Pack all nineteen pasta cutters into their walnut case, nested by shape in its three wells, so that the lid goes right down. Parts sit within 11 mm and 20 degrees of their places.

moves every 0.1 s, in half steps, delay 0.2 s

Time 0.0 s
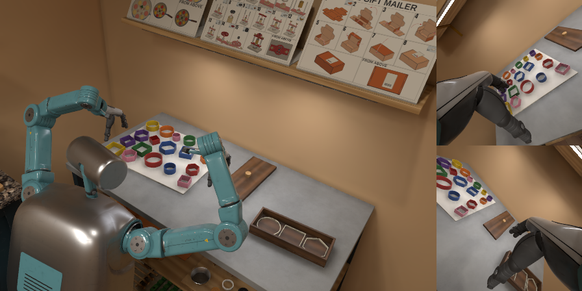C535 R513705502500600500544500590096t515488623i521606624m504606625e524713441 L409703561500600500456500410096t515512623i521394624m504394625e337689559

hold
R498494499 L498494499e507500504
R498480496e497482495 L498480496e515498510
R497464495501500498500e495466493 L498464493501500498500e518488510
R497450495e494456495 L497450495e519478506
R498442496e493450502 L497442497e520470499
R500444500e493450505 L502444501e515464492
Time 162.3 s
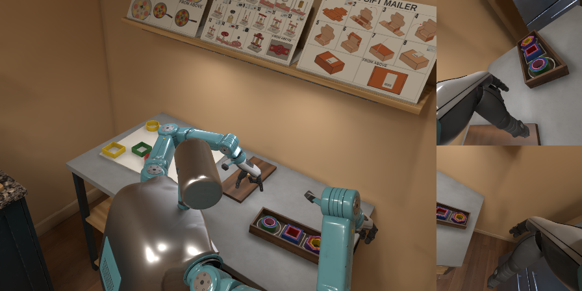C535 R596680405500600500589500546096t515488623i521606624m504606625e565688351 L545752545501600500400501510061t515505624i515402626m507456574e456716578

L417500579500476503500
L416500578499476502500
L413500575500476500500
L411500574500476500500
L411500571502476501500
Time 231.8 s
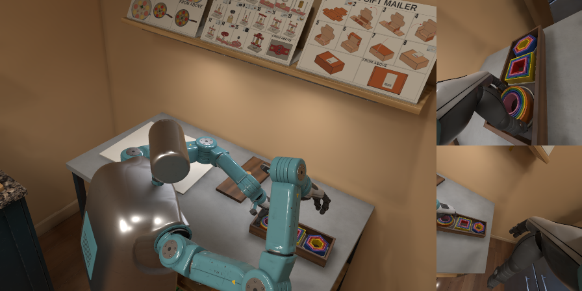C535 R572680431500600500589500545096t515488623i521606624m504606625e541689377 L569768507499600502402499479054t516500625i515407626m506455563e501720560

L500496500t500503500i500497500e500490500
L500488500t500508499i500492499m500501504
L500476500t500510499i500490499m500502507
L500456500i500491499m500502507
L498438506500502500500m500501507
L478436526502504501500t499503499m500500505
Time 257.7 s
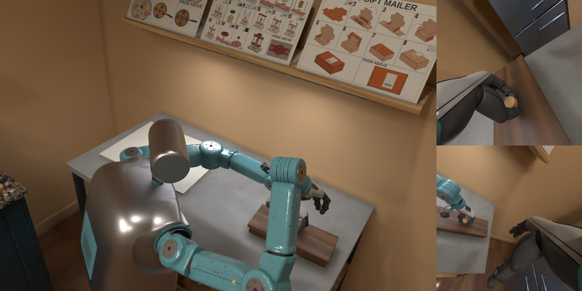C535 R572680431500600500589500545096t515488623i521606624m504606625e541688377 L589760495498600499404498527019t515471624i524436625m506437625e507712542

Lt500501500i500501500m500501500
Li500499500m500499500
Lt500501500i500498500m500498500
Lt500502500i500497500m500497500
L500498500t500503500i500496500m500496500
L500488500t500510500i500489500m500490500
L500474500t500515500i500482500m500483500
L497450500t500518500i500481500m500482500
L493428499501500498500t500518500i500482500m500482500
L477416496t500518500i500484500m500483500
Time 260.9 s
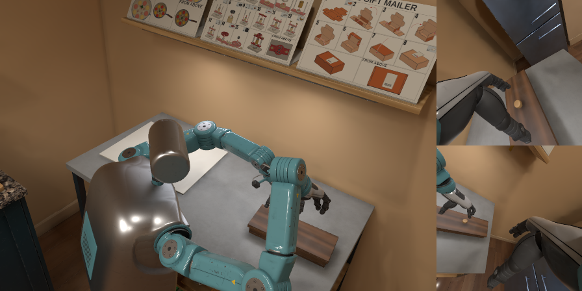C535 R572680431500600500589500545096t515488623i521606624m504606625e541688377 L575733492500600500404500526096t515512623i524398626m506394625e502695551

hold
hold
hold
hold
hold
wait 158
done
